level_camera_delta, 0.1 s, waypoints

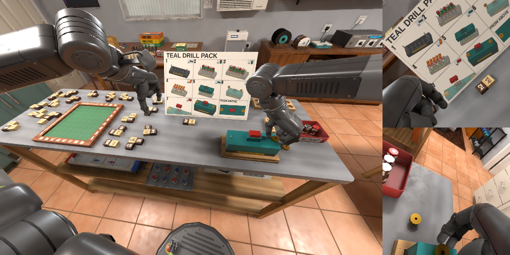R 286 363 282, 0 100 0, 88 0 -48, 25, tips 15 26 125, 24 66 125, 6 67 126, -10 42 56, -22 42 51. L -135 249 346, 0 100 0, -31 0 -95, 39, tips 15 -9 124, 15 -83 125, 7 -43 74, -10 -40 66, -22 -39 60. Base. Head 18 40. Camera 420, -3 73 69, 100 4 0

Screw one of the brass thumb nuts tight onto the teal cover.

R500500500500419500508t500497500i500505500m500504499r500498506l501497506 L501500500501501500501t500500500i500501500m500500500r500500500l500500500 B500500500 E498500
